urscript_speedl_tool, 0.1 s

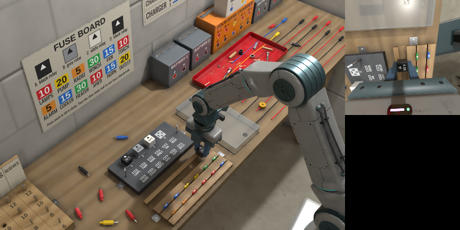R 108 1101 900, -1 100 0, 75 1 -66, 27. Base. Camera 1150, 1 72 69, 100 -1 0

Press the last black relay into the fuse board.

speedl(in_tool([-0.026, -0.202, -0.035, 0.00, 0.00, 0.00]), a=5)
rq_move(215)
set_base([0.000, 0.000, 0.00])
